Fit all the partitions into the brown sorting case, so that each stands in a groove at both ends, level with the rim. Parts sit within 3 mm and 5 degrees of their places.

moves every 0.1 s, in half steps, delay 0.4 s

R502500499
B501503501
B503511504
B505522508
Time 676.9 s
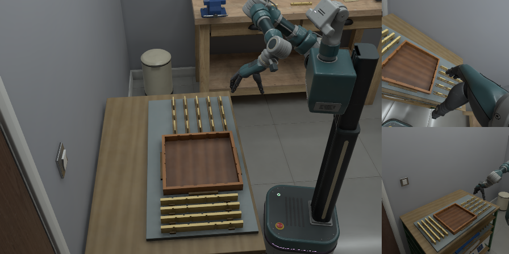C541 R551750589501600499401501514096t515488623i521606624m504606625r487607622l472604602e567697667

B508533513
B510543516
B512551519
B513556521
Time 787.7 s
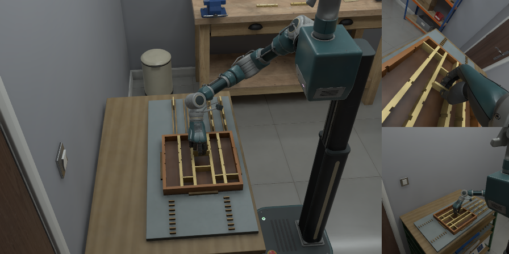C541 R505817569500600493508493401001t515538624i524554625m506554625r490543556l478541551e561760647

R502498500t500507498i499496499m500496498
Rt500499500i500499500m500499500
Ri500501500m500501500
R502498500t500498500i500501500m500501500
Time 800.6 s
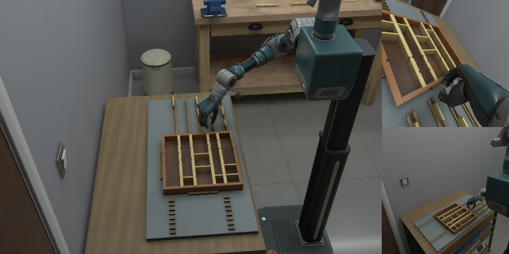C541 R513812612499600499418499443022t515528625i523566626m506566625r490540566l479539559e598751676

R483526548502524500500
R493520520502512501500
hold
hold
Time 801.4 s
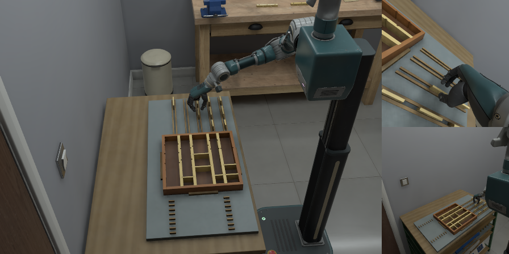C541 R502816644500600500400500493022t515528625i523566626m506566625r490540566l479539559e603753675

hold
R501516498t500505500i501493500m500495500
R501532498
R501528498t500505500i500493499m500495500
R501516498500500500500t500505500i500492499m500495500
Rt500505500m500495500
Rt500505500i500495500m500495500
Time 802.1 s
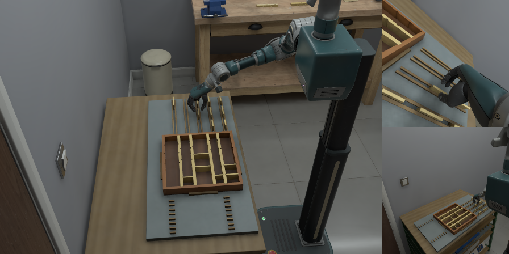C541 R502817644500600500400500493020t515529625i523564626m506565625r490540566l479539559e603754674

Rt500501500i500499500m500494500
Ri499500500m500494500
Rt501506498i499497499m500498499
Rt501514495i498494498m500497497r500500498l500500498
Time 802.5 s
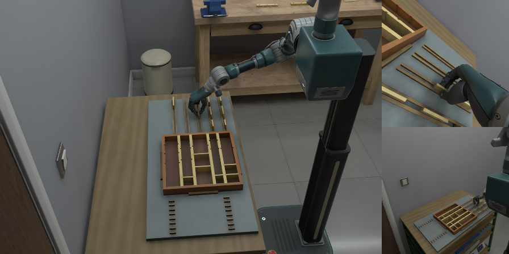C541 R502822644500600500400500493006t515536625i524555625m506558626r490540566l479539559e603756672

Rt502520493i498491497m500495496r500500497
Rt502519493i498491496m499493495l501500497
R503496497m499492496r500500497
R503474497t502517494i498490496r500500497l501501498
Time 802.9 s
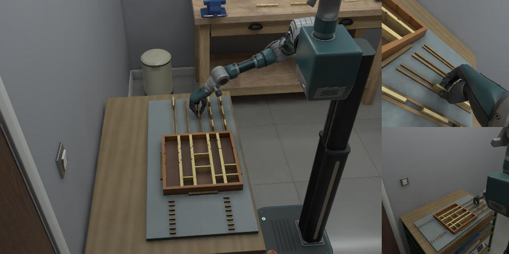C541 R502822644500600500400500493003t515535625i524554626m506553626r490540566l479539559e603756672

R505450495500498500500l500500498
R513434476501486498500r500500497l500500498
R521432453503472495500
R530454429504458493500r500501497l500501498
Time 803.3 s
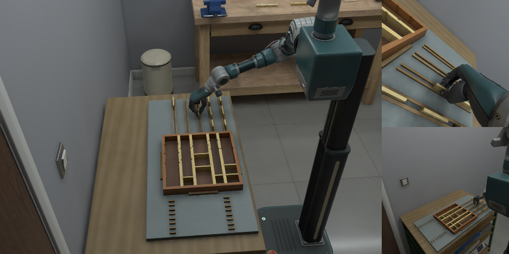C541 R502822644500600500400500493001t515538624i524554625m506554625r490540563l479539556e603756672

R538484412506448490500
R541498407506444490500
R541498407506444492500r500501499l500501498
R543498407509444494500
